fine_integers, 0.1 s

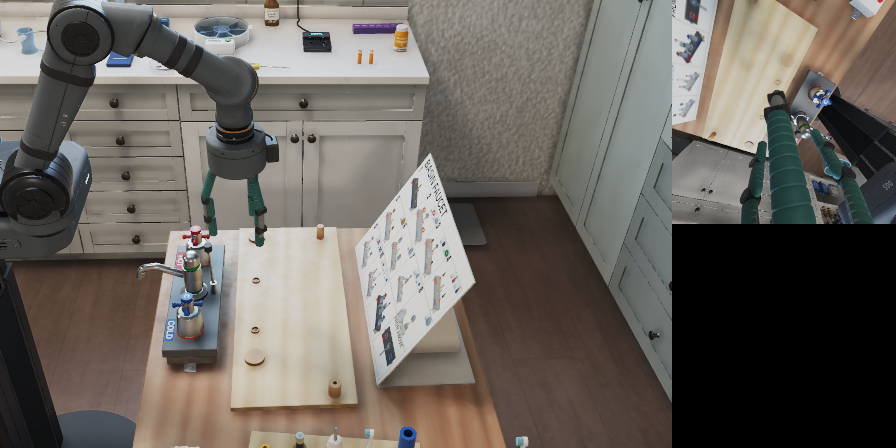R 474 -80 266, 1 2 -100, -37 -93 -3, 90. Base. Camera 532 -1168 1093, 9 79 -60, 100 -8 4
47426,-8044,26576,-30606,5885,-130,8956,0,0,0

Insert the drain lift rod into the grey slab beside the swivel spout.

done
